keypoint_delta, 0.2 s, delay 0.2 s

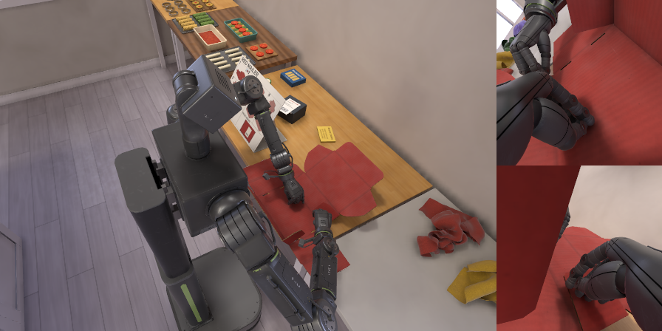R 280 1035 606, 8 81 58, 9 -59 80, 0, tips 12 47 101, 20 40 102, 3 40 104, -10 41 102, -23 44 92. L 188 1051 681, 3 100 -5, -59 6 80, 0, tips 11 -38 99, 20 -37 104, 2 -39 103, -10 -42 102, -23 -75 92. Base. Camera 1884, 1 77 64, 100 -1 0

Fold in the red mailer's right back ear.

R526473492464516470467516481t496493503i501500501m500501500r500501500l501501500 L499509501499499500499499500t496502500i504493503m498495503r500500500l500500500 B500500500
